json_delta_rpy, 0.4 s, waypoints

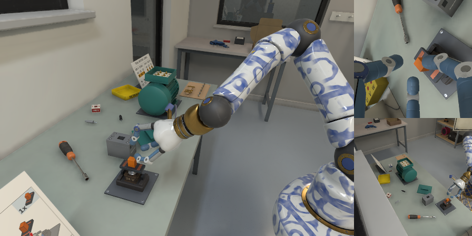R 549 -251 141, 65 -41 -63, -52 35 -77, 30, tips 0 -24 146, 19 11 145, -19 11 145. Base. Camera 608 251 536, -27 -82 -50, -96 28 6

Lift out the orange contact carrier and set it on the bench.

{"arm": {"position": {"x": -4.3, "y": 13.4, "z": -10.8}, "rotation": {"roll": 0.0, "pitch": -0.1, "yaw": 0.3}, "grip": 0.26, "thumb": {"thumb_x": 0.0, "thumb_y": -2.7, "thumb_z": 1.1}, "index": {"index_x": 3.8, "index_y": 2.1, "index_z": 1.7}, "middle": {"middle_x": -3.0, "middle_y": 2.3, "middle_z": 1.7}}}
